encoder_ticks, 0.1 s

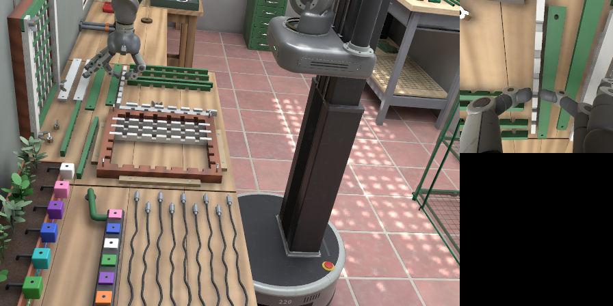R joints 32 59 18 90 -38 39 -9, 630 -190 822, 3 0 -100, 100 0 3, 13, tips 0 -19 158, 30 122 159, 0 17 160, -30 124 157. Torso joints 849. Base. Camera 512 1468 1600, -16 -83 -54, -99 10 13
2413,2725,2258,3069,1617,2493,1942,13,0,-19,158,30,122,159,0,17,160,-30,124,157,849,0,0,2048

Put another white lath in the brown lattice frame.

2411,2725,2256,3070,1618,2489,1947,13,0,-20,158,30,126,156,0,17,160,-30,124,157,849,0,0,2048
